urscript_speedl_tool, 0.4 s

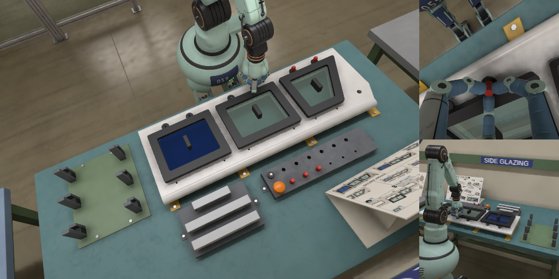R 85 793 647, 0 100 0, 81 0 -59, 10, tips 0 -14 132, 12 6 132, -11 6 132. Base. Camera 866, -10 88 47, 99 11 0

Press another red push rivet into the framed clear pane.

speedl(in_tool([0.000, -0.001, 0.004, 0.00, 0.00, 0.00]), a=5)
rq_move(215)
set_thumb([0.000, -0.052, 0.025])
set_index([0.061, 0.034, 0.038])
set_middle([-0.062, 0.034, 0.038])
set_base([0.000, 0.000, 0.000])
